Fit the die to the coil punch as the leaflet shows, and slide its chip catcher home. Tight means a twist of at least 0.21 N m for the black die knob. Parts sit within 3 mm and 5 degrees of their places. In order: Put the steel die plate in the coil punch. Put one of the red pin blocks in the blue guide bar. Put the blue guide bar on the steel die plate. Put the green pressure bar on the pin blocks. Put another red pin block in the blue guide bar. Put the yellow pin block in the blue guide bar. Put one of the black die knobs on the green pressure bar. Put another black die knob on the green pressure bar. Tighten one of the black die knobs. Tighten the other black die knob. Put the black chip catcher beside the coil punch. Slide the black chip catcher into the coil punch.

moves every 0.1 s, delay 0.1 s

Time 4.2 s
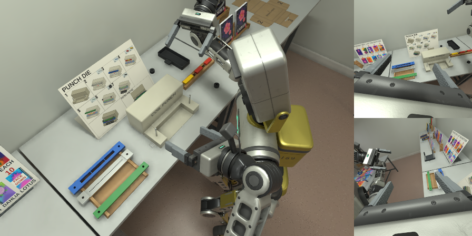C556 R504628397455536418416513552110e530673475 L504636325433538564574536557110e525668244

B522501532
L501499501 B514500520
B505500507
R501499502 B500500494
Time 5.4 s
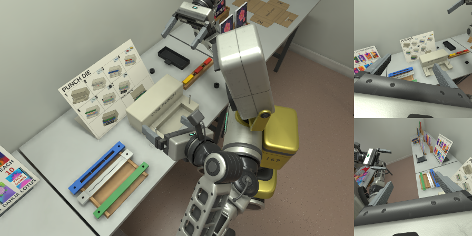C556 R503628410442536427426513566110e534673481 L491636339445538574583536543110e501668253

B500500422
B500500422
B500500424
R500500500 B500500428
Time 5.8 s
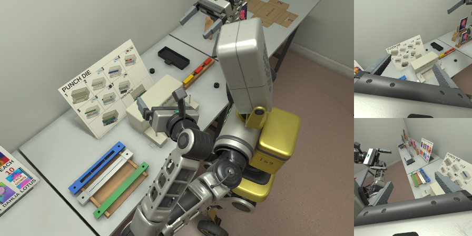C556 R516628425427536442443513581110e563673486 L488636359464538585591536523110e478668272

B500500434
B500500442
B500500451
B500500462
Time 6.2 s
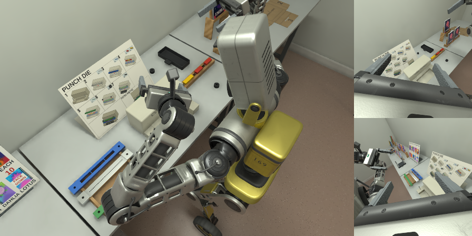C556 R530628434417536457459513590110e588673486 L490636375480538590593536505110e462668293

B500500473
R499500499 B500500485
L500500499
hold
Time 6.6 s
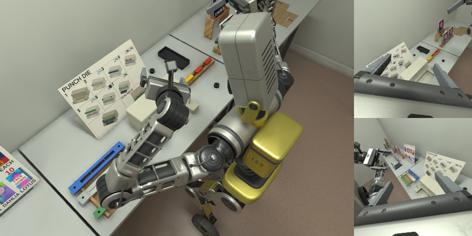C556 R535628437414536463465513593110e599673484 L491636380487538591593536499110e456667303

hold
hold
hold
R499513508500504499497 L493512496498502500497
R498528516501507497493 L485525492495504499491
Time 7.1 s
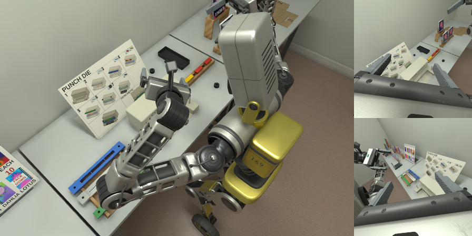C556 R535628437414536463465513593110e599673484 L491636380486538591593536499110e457668303

R497539522501510496500 L479534490493505499500
R497544525501512496496 L477538488492505499495
R498544526501512496500 L478539488492505499500
R498541524501511496500 L479537488492505499500e557490443
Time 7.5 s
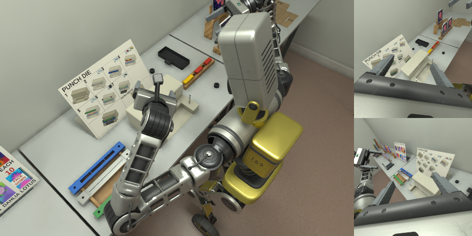C556 R533643446412540476479514597099e609683484 L483649376493547588593534490096e464678285

R498542525501511496496 L478536488493505499495e546490463
R497547528501513495500 L474540487493506499500e533496477
R497550529501514495495 L472545485491507499494e523497485
R498551530501514495500 L472546484490507499500
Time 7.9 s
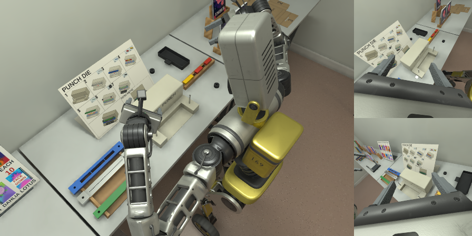C556 R533662457411546492497513599095e624692480 L473666372501556583593531478091e484675267

R498552531501514494496e530511486 L472546485490506499495
R498552531501514494500 L472546485490506499500
R498552530501514495496 L472546485490506499494
R499552530501514495500 L472546485491507499500
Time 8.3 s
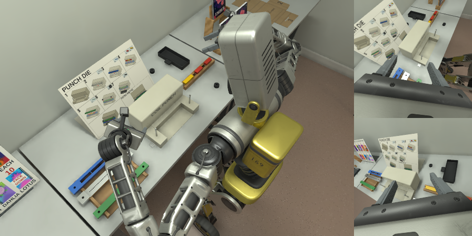C556 R532684470415552510519511598086e637697474 L461685365510567574590525466080e487674265

R499552530501514495496 L472546485491507499495
R499552530501514495500 L471545485490506499500
R499552530501514495495 L471545484490506499494
R499552531502514495500 L472545484490507499500
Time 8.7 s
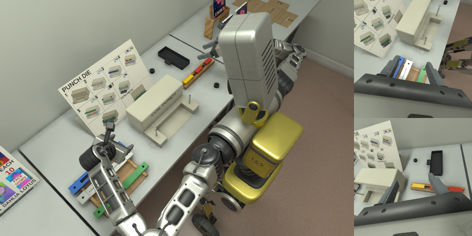C556 R532706483423558527539508592078e641701470 L448705359518576563587518454069e482675268

R499552530502515494496 L472545484491507499495
R500551530501515494500 L472545485491506499500
R500547527501513495500 L472545485490506499495
R500538518501509497500 L472544485490506499500
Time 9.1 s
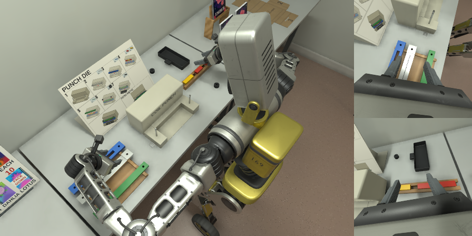C556 R532726494434562542555503583069e637713468 L437722353524582552582511444058e474679275

R500526510501505498500 L475541486492505499500
R500513505 L483533490494504499500
R500506502500501500500 L490523494
L495513498
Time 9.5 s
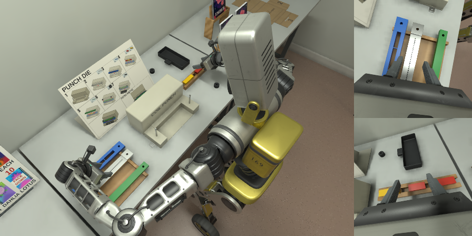C556 R532740501442565550565500576069e634719465 L426742347530588538577501436053e466686283

R500501500 L498506499499500501497
hold
L500500500
hold
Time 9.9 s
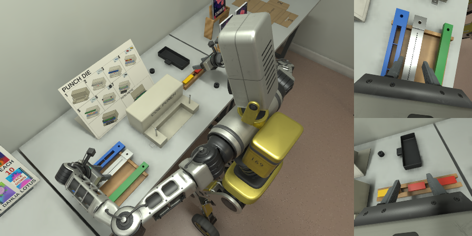C556 R532741501442564550565500576069e634720465 L424745346530588536577500436050e465687284

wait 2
R501510501 L500510501
R502521502 L500520501
R501525501 L500525501500501499500
R501522500 L500522500
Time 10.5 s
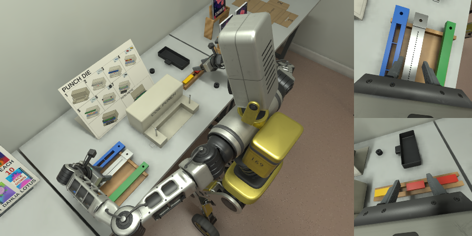C556 R532746502442564550565500576069e635721464 L424750347530588536577500436050e465688285

R500514500 L499514500
R500506500
hold
L500500500
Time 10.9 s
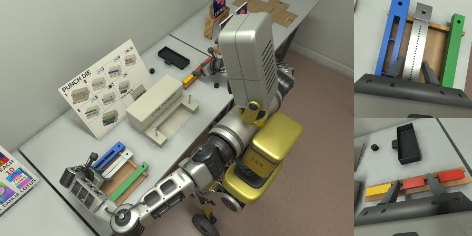C556 R532752502442564550565500576069e635723462 L424756347531588536576500435050e464690286

R500500500500500500460 L500500500500499500460
R500500500500500500460 L500500500500499500460
R500500500500500500460 L500500500500500500461
R500500500500500500490
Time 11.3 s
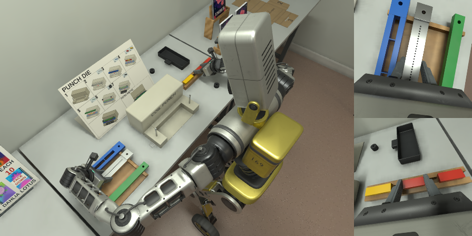C556 R532752502442564550565500576053e635723462 L424756347531588536576500435040e464690286

R500500500500500500490
R500500500500500500490
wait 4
R500494500 L500494500
R500487500 L500487500
R500477500 L500475501
R500471499 L502467502
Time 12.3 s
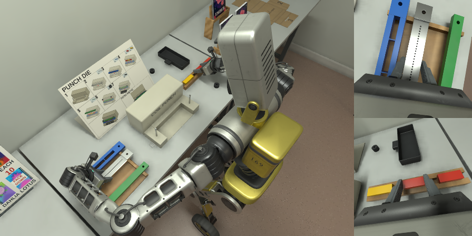C556 R532750502442565550565500576054e635722463 L424755347531588535576499435040e464690286

R495470493 L511462510
R489474486 L522464519
R486480482 L532468526
R484484481 L536472529
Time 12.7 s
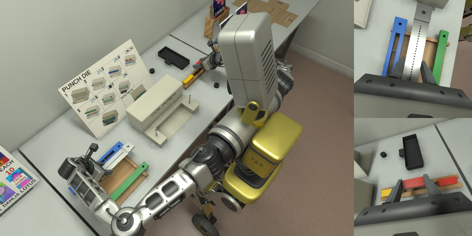C556 R530739500442565550565500576054e631721466 L428742349531588536576500435040e466686283

R484486480 L537475532
R484486480 L537478533
R484486480 L538482534
R485486481 L539485535e491502510
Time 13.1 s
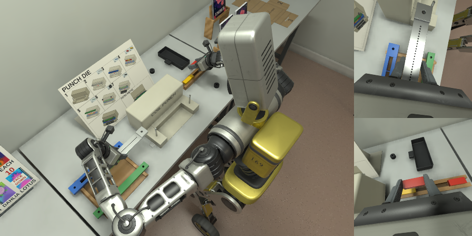C556 R523731491442565550565500576054e621725467 L445731364530588535577500436040e466685283

R486488483 L539490537e489504514
R489490486 L538494537501501500500e486506521
R493494491 L538498538
L538499538
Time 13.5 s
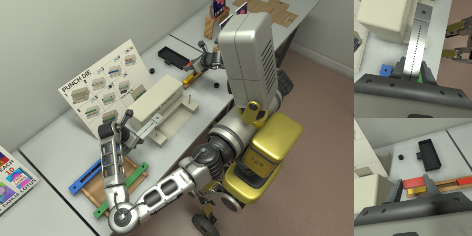C556 R517726484442564550565500576054e610727468 L462727379530589535576500435040e462687289

L538500538
L538499538
L538499538
L538500538
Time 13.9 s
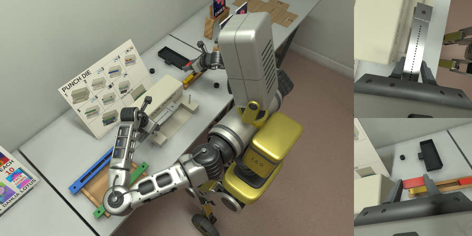C556 R516726483442564550565500576054e608727468 L476728393530589535576500435040e455692304

L537500537
L535500535e495506549
L526504527e498504536
L516507516e500504520
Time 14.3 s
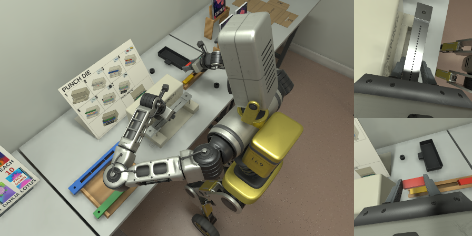C556 R516726483442565550565500576054e608727468 L495729410530588535576500435040e452696325

L507505507
L503502503
hold
L500498500
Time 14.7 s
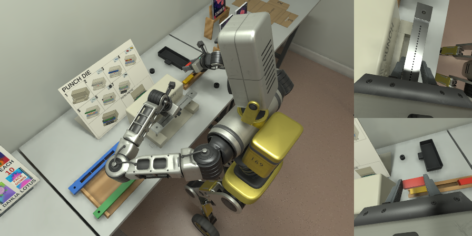C556 R516726483442564550565500576054e609727468 L500732415531588536576500435040e452698331

hold
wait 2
L496497502
L494498505
L495498504
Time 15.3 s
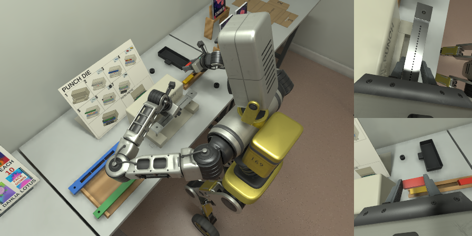C556 R516726483442564550565500576054e609727468 L499732415531588536576500435040e452698332

L498500502
L499502500
L500505500
L500507499
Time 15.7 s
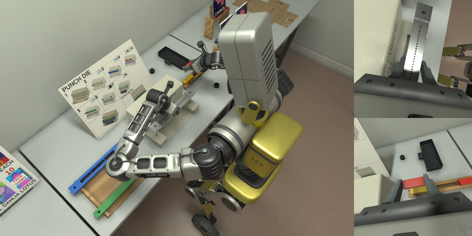C556 R516726483442564550565500576054e609727468 L498733417531588536576500435040e452699332

L500507499
L500507499
L500506500
hold
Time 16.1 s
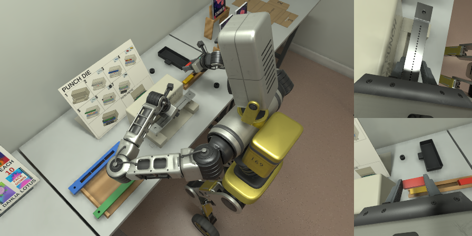C556 R516726483442564550565500576054e609727468 L498737417531588536576500435040e453700331

hold
hold
hold
L500497498
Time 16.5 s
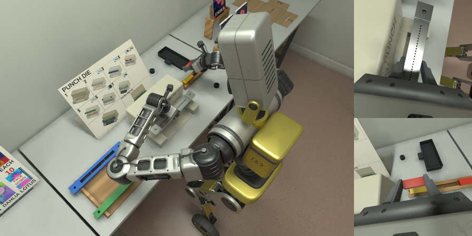C556 R516726483442564550565500576054e609727468 L498738417531587537576500435040e453701331

L500495498498501502500
hold
L501495500500500500500
L501497500
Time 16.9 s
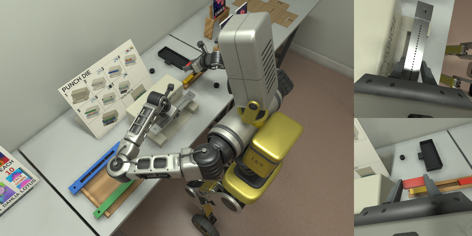C556 R516726483442565550565500576054e609727468 L498738416530589535576500435040e453700332

L501497501
L500497501
L499497501
hold
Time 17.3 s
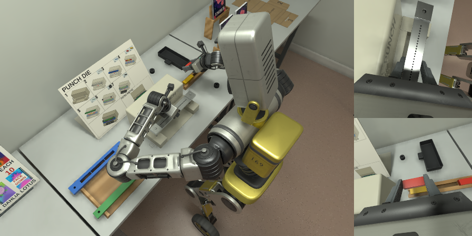C556 R516726483442564550565500576054e609727468 L498738417530589535576500435040e453700332

L498498500
L499498499
L499498498
L500500499
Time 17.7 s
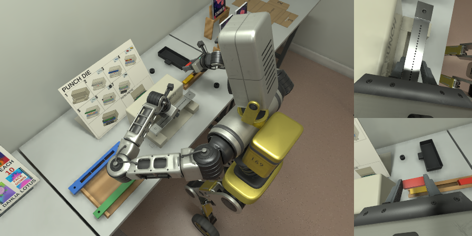C556 R516726483442564550565500576054e609727468 L498738417530589535576500435040e453700332

L501502500
hold
hold
hold
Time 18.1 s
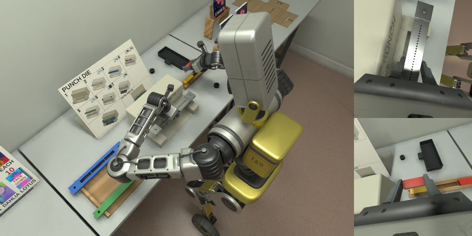C556 R516726483442564550565500576054e609727468 L498739417530589535576500435040e453701332

L500506499
L500515499500500500500
L500521499
L500520500499500501500
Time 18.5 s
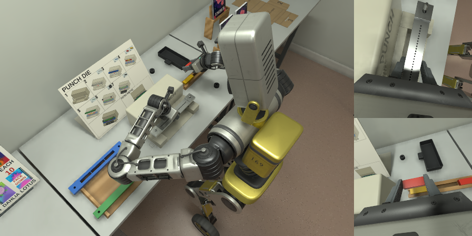C556 R516726483442564550565500576054e609727468 L498744417530589535576500435040e453703331

L500515500
L500509499
L500504499
L500502500500500500510
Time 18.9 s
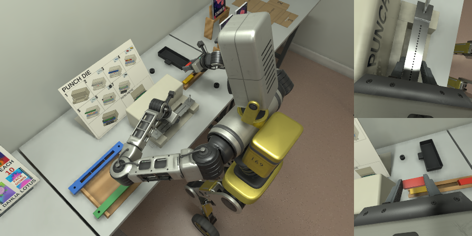C556 R516726483442564550565500576054e609727468 L498751417529589534576500435040e454706332

L500500500500500500506
L499500500
hold
hold
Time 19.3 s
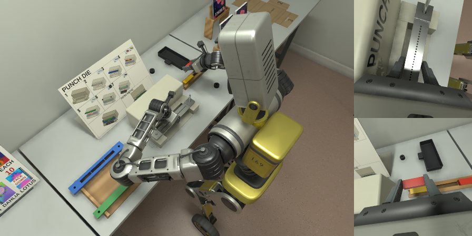C556 R516726483442564550565500576054e609727468 L498751417530589534576500435046e454706331

hold
L500496500
L500492500
L500486500
L498481497
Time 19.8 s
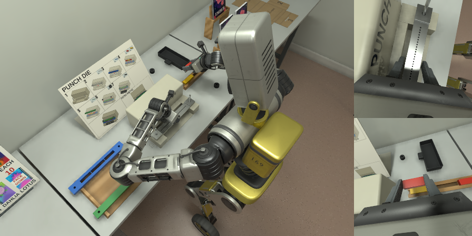C556 R516726483442564550565500576054e609727468 L498749417530589534576500435046e454705332

L489481486501500499500
L478483474502500498500
L470488465503500498500
L467492461503500498503
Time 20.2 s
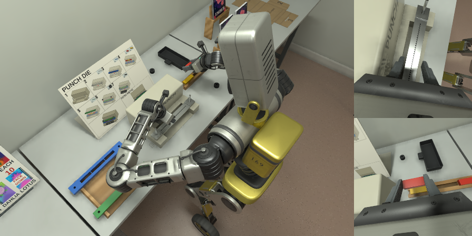C556 R516726483442564550565500576054e609727468 L491741409531588536576500435046e453701324

L466494460503500497500
L466494461503500497500
L464495462503500497500
L462497463503501498500
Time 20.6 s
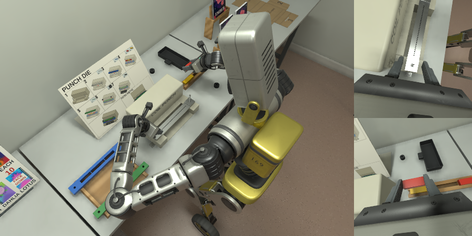C556 R516726483442564550565500576054e609727468 L476738393534585540576500435049e457695301

L460498466503501498500
L459500468502500497500
L456502471502500497500
L454503474503500498500
